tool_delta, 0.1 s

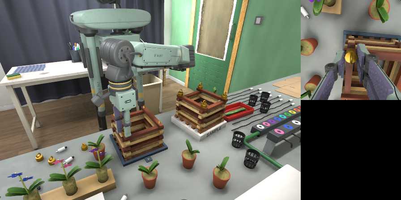R -86 333 440, 0 100 0, -53 0 85, 22. Base. Camera 471, -1 46 89, 100 1 0

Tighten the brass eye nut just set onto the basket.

R500500500500500562496 B500500500
